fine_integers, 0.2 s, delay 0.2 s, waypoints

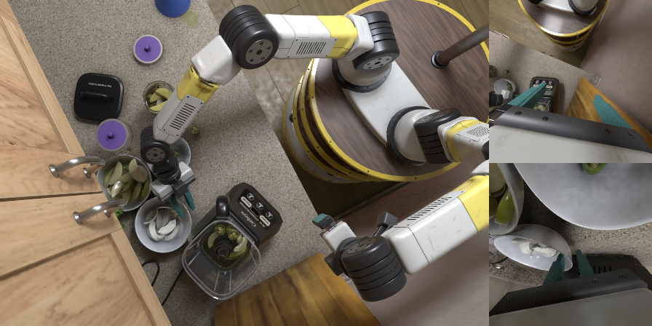R 752 -97 50, 23 64 -74, -95 -2 -31, 28. L 495 155 409, 0 0 -100, 0 100 0, 110. Camera 576 -65 1331, -3 -3 -100, -80 60 1
75159,-9740,4962,-18274,15955,3457,2800,49480,15479,40867,0,-31396,-6,11000

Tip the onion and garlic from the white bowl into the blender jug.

75134,-9813,4996,-18188,16063,3464,0,49467,15502,40843,-1,-31405,-1,11000
